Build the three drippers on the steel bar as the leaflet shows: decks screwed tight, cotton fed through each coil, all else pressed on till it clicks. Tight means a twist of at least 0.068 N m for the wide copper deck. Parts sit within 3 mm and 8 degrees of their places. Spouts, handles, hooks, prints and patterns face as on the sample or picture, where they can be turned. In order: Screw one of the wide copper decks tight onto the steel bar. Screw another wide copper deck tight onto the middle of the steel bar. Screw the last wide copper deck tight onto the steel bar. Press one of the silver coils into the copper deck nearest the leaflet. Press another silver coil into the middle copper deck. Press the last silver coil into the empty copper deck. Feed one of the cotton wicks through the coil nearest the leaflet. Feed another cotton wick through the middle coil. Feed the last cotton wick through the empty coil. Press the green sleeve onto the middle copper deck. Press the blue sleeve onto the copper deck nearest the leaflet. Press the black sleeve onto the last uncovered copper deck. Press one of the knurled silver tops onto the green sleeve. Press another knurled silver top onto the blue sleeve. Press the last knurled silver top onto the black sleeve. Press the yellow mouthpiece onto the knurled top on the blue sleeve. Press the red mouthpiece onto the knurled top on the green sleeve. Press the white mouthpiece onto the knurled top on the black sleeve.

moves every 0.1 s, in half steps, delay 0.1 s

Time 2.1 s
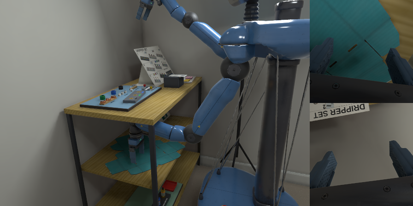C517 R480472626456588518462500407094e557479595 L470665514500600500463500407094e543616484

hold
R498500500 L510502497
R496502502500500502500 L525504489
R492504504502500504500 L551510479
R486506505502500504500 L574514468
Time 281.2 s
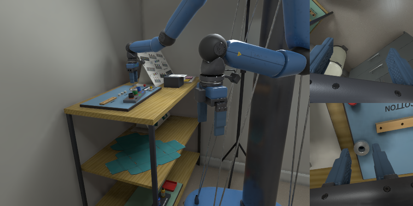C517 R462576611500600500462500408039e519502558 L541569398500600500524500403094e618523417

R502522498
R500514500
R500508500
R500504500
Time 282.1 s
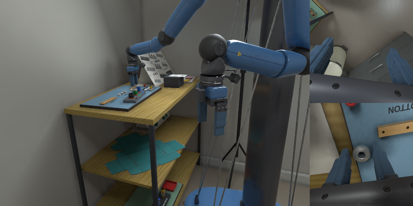C517 R462580611500600500462500407039e519501558 L541569398500600500524500403094e618523417

hold
hold
hold
hold
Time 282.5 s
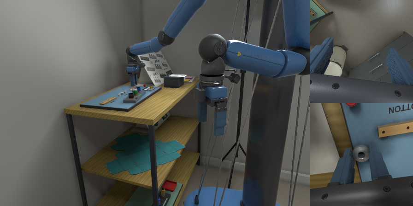C517 R462580611500600500463500407028e519501558 L541569398500600500524500403094e618523417

hold
R500492500
R502484496
R505476472
R511472444
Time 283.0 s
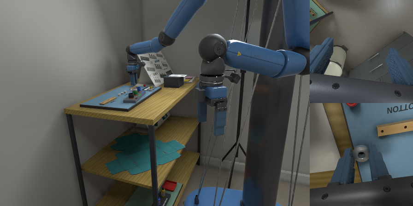C517 R463577609500600500463500407028e521504556 L541569398500600500524500403094e618523417

R516474421
R519480405
R519482399
R519484399
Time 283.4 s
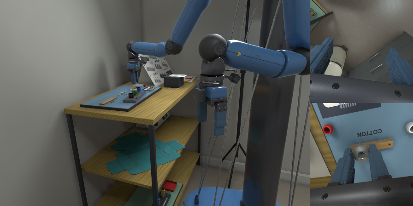C517 R467572590500600501463500407028e530516541 L541569398500600500524500403094e618523417

R519484399
R519484399
R519484403
R519486409
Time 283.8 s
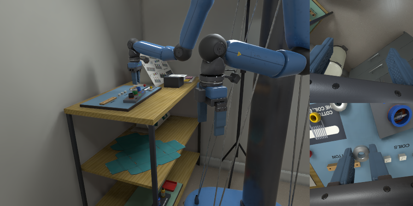C517 R471568568500600501463500407028e540522529 L541569398500600500524500403094e618523417

R516490423
R511494438
R506498460
R503502480
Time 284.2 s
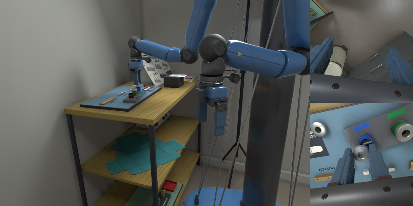C517 R474566555500600500463500407028e546524523 L541569398500600500524500403094e618523417

R502502492
R502502496
hold
R500500498
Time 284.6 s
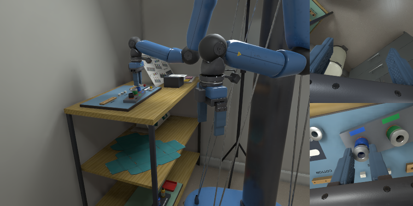C517 R474567553500600500463500407028e546524523 L541569398500600500524500403094e618523417

hold
hold
R500506500
R500510500
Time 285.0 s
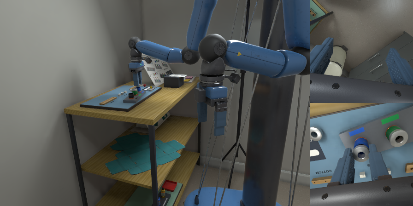C517 R474568553500600500463500407028e546524523 L541569398500600500524500403094e618523417

R500510500
R500506500
R500506500
R500508500
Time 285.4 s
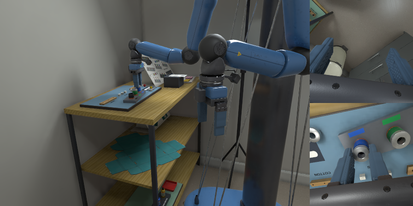C517 R474569553500600500463500407028e547525523 L541569398500600500524500403094e618523417

hold
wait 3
R500502500500500500510
R500502500500500500508
hold
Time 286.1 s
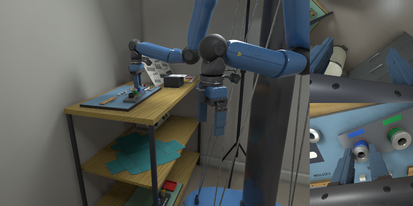C517 R474570553500600500463500407028e547525523 L541569398500600500524500403094e618523417

hold
hold
hold
R500494500
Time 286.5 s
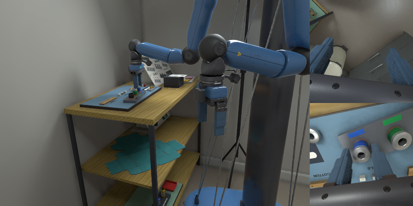C517 R474570553500600500463500407036e547525523 L541569398500600500524500403094e618523417

R500486500
R500482500
R500486500
R500490500
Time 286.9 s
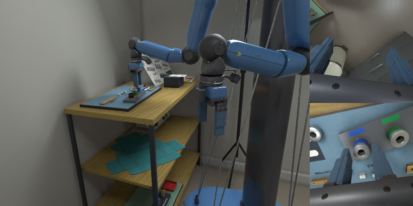C517 R474567553500600500463500407036e546524523 L541569398500600500524500403094e618523417

hold
hold
hold
R500500500500500500473
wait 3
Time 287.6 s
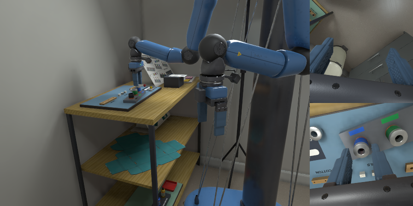C517 R474567553500600500463500407029e546524523 L541569398500600500524500403094e618523417

hold
hold
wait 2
R502502500
R502506500
